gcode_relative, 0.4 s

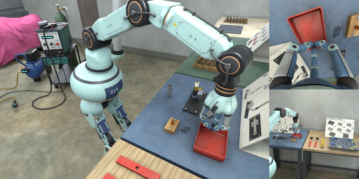R 643 -78 70, -1 0 -100, -81 58 1, 5, tips 0 -10 145, 10 5 146, -9 5 146. Base. Camera 701 -571 518, -54 64 -55, 78 62 -4

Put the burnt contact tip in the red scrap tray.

G91 G1 X0.1 Y-0.7 Z-36.3 A0.0 B0.0 C0.0 S0.0
M100 (thumb) 0.0 -3.2 2.1
M100 (index) 3.1 3.2 2.2
M100 (middle) -5.6 1.5 2.9
